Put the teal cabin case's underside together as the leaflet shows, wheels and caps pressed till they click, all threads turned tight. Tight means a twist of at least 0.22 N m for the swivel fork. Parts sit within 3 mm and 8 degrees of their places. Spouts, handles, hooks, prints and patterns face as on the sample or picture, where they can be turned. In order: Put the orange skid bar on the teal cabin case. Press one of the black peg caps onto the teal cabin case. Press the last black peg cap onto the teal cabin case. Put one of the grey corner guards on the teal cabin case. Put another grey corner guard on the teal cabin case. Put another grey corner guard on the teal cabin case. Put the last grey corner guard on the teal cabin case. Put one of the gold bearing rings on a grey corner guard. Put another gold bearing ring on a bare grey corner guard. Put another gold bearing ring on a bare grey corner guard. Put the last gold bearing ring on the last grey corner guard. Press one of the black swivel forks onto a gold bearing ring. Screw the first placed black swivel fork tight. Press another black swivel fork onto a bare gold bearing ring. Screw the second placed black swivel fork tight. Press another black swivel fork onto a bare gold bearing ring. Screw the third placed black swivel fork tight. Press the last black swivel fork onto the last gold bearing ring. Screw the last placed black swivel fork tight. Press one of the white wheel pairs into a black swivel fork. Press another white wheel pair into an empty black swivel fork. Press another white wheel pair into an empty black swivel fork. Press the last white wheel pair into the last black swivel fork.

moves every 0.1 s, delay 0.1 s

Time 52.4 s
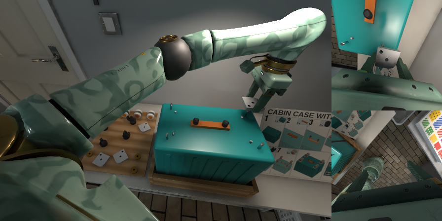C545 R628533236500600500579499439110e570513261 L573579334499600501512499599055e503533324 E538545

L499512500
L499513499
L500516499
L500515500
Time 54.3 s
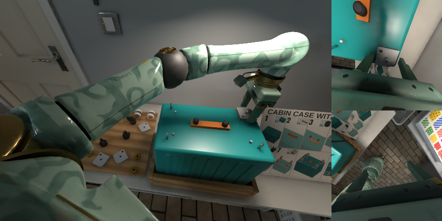C545 R628533236500600499579499439110e570513261 L573587334499600501513499599068e501537326 E538545

L466475512500508500500
L454487517500509500500
L447497519500509500500
L446500518499509500500
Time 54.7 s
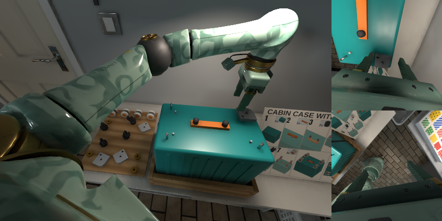C545 R629533236500600500579499439110e570513260 L558578340500600501524499597068e484535336 E538545

L445501518499509501500
L446501518500509501500
L446501517500508501500
L446500517499508501500
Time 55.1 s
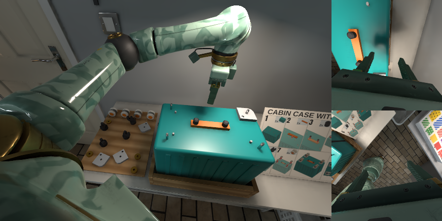C545 R628533236500600500579499439110e570513260 L536579348500600501536499593068e462537343 E538545

L445500517499509501500
L446502516500509501500
L445505516500509501500
L446509515500510501500
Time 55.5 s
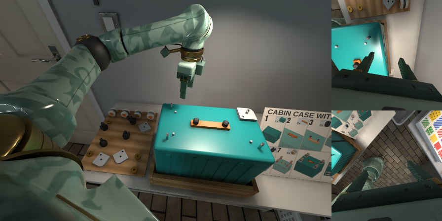C545 R628533236500600500579499439110e570513260 L514579355500600501547499588068e441539343 E538545

L449516514500511500500
L453525513500511500500
L458534511499511501500
L464541509500511501500
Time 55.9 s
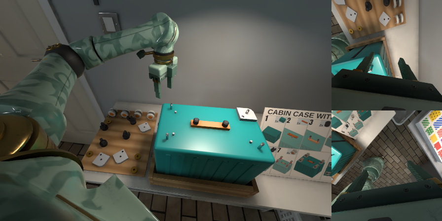C545 R629533236500600500579499439110e570513261 L496585360500600501559500581068e427543340 E538545

L470545507500511500500
L474548506500511500500
L477549506500511500500
L478550506501511500500
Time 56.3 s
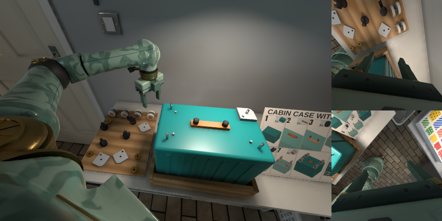C545 R628533236500600500579499439110e570513261 L482604363499600500571501571068e416550335 E538545

L478549507501510500500
L478549506500511500500
L481545505500511500500
L485539505501510500500
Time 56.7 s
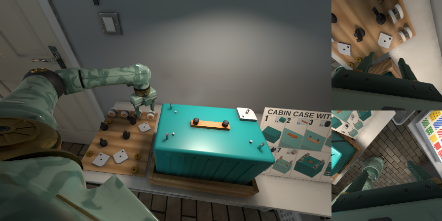C545 R628533236500600500579499439110e570513261 L472628366499600499582502557068e411557330 E538545

L492526503501507500500
L496515500500504500500
L499506499
hold
